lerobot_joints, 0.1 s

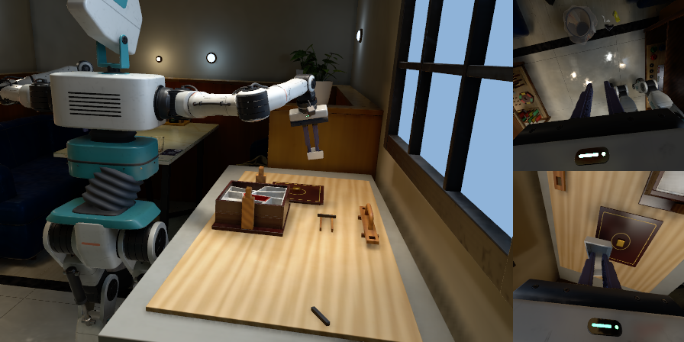R joints 82 128 -73 104 -86 79 -24, 215 -677 192, 29 -19 -94, 0 98 -20, 16. L joints 84 62 -67 113 -86 108 49, 408 294 183, 1 0 -100, -5 -100 0, 28. Torso joints 353. Base. Camera -1235 -646 519, 95 12 -27, 13 -99 4
{"right_j1.pos": 81.8, "right_j2.pos": 128.3, "right_j3.pos": -73.5, "right_j4.pos": 104.4, "right_j5.pos": -86.3, "right_j6.pos": 78.8, "right_j7.pos": -24.0, "right_grip.pos": 13, "left_j1.pos": 84.0, "left_j2.pos": 61.6, "left_j3.pos": -66.5, "left_j4.pos": 113.2, "left_j5.pos": -85.7, "left_j6.pos": 107.6, "left_j7.pos": 48.8, "left_grip.pos": 22, "t1.pos": 353.3, "forward.pos": 0.0, "left.pos": 0.0, "turn_left.pos": 0.0}

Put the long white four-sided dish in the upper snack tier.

{"right_j1.pos": 81.8, "right_j2.pos": 128.3, "right_j3.pos": -73.4, "right_j4.pos": 104.4, "right_j5.pos": -86.3, "right_j6.pos": 78.8, "right_j7.pos": -23.9, "right_grip.pos": 18, "left_j1.pos": 84.0, "left_j2.pos": 61.6, "left_j3.pos": -66.6, "left_j4.pos": 113.1, "left_j5.pos": -85.7, "left_j6.pos": 107.6, "left_j7.pos": 48.7, "left_grip.pos": 22, "t1.pos": 353.3, "forward.pos": -4.3, "left.pos": 0.0, "turn_left.pos": 0.0}
